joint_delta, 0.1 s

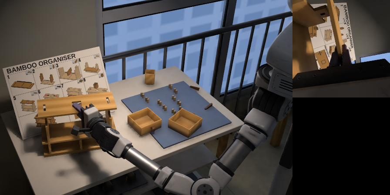R joints -85 50 75 92 75 22 -36, 868 272 196, 97 -25 0, -1 0 100, 8. Torso joints 622. Base. Camera -19 1070 1081, 47 -67 -58, -80 -60 3

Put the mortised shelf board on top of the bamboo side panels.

R501492496497496503512492 B500500500
